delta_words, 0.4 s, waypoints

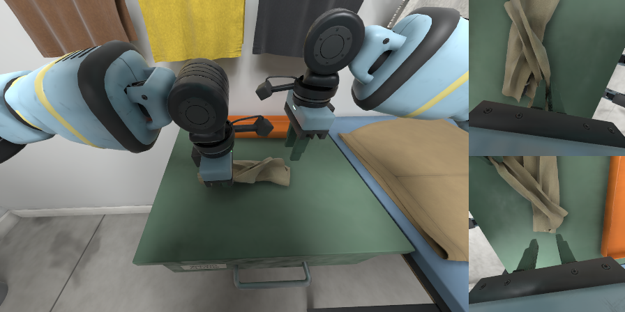R 138 251 275, 0 100 1, -3 -1 100, 36. L -17 292 215, 12 99 11, 1 11 -99, 7. Base. Head 0 45. Camera 1151, 0 71 71, 100 0 0

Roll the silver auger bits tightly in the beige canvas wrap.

R left 1 L right 1 down 9 near 22 tipaway 2 tipleft 4 close 1 E500499
